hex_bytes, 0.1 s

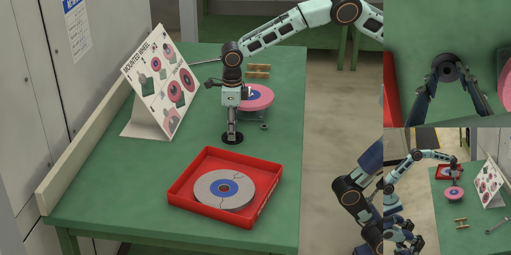R 91 902 1376, 0 100 0, 16 0 99, 43. Base. Camera 935, -3 54 84, 100 5 0

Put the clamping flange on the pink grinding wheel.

8007FF773800800800C33800800800
